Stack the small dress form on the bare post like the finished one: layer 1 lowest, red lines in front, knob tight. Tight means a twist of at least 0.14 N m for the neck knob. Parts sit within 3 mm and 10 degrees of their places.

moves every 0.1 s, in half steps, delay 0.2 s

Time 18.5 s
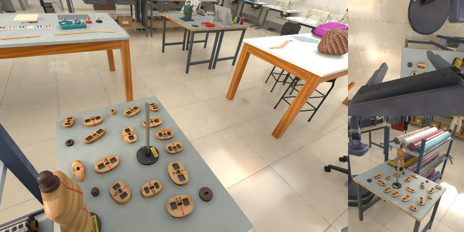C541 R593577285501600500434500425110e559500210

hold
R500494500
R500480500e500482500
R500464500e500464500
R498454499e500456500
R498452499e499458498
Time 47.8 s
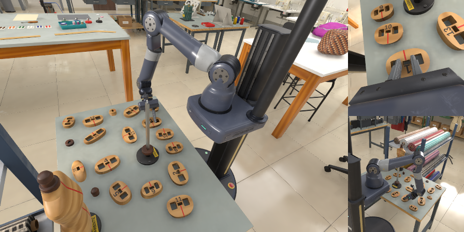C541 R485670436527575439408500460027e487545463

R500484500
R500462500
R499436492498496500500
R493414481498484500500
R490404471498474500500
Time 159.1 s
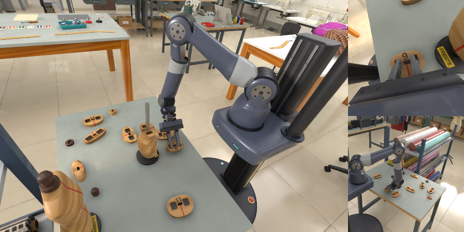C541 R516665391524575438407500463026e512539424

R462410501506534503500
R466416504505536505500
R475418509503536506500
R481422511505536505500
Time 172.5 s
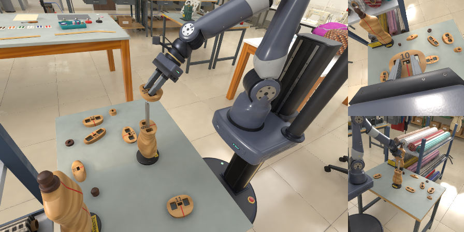C541 R484582381442575468451499587026e583484396

hold
hold
hold
R500502502
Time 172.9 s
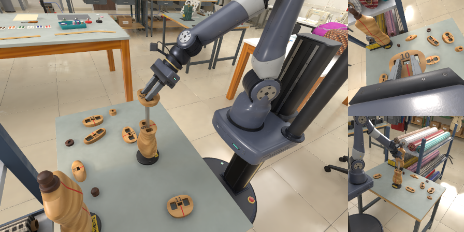C541 R483586380440574469453499588026e579485396

R500506502
R500510500
R500512500
R500512500
R500510502
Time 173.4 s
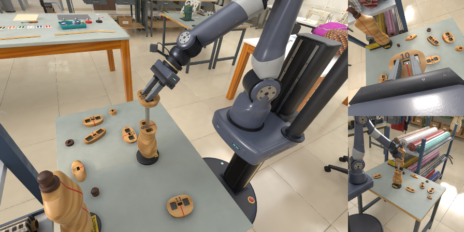C541 R483587380440574468453499588026e578485396

R500510502
R500510500
R500512500
R502510500
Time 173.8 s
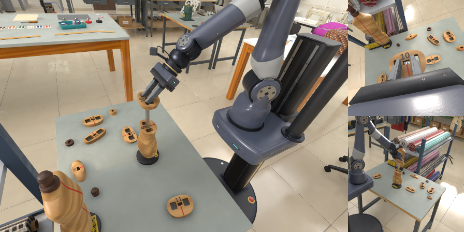C541 R482590380440574468453499588026e575485396

hold
R500500500
hold
hold
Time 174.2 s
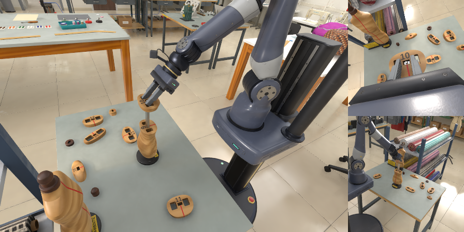C541 R482591380440574468452499588026e574486396

R500522500
R500546500
R498556500
R498554500
R500556500
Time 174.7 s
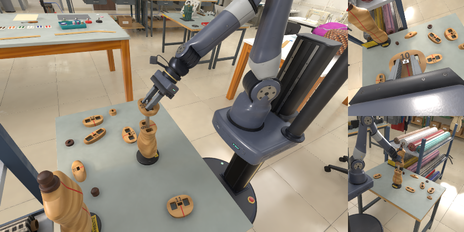C541 R482598380440574468452499588026e569487397

R500560500
R500564500
R500562500
R500548500
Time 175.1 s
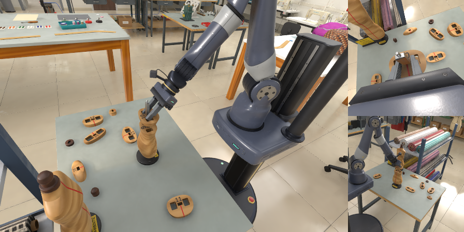C541 R482610380440573468452499588026e556491397

R500528500
R500514500
hold
hold
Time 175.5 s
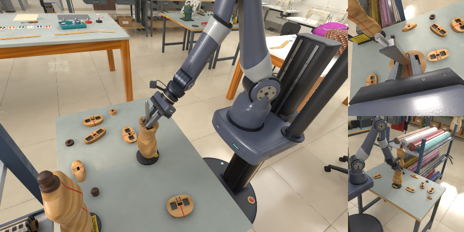C541 R482620380440573468453499588026e544497398

hold
R502498502500500500510
R502498502500500500506
hold
R500500500
